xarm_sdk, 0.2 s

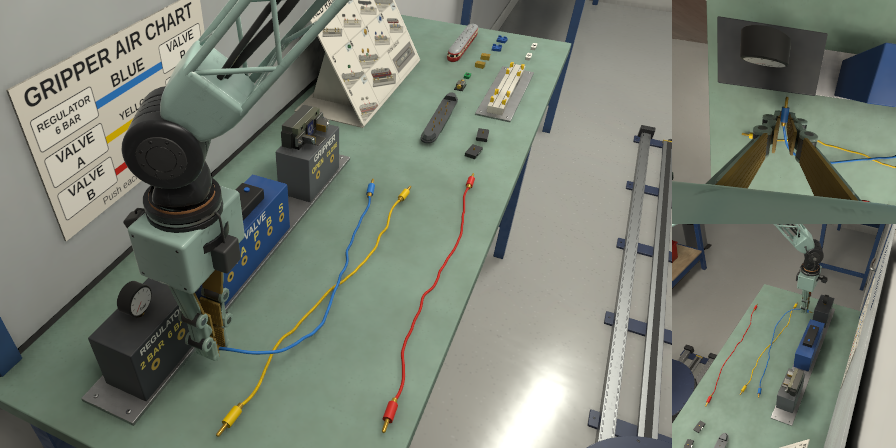R 834 -394 73, 0 0 -100, -78 -62 0, 13. Base. Camera 916 181 750, -34 -69 -64, -90 44 0
arm.set_servo_cartesian([833.9, -393.8, 73.1, -179.9, -0.1, -51.5])
arm.set_gripper_position(63)
base.move(0.0, 0.0, 0.0)

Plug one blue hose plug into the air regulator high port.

arm.set_servo_cartesian([837.0, -398.7, 72.1, -180.3, 0.8, -52.0])
arm.set_gripper_position(2)
base.move(-0.1, -0.1, 0.0)
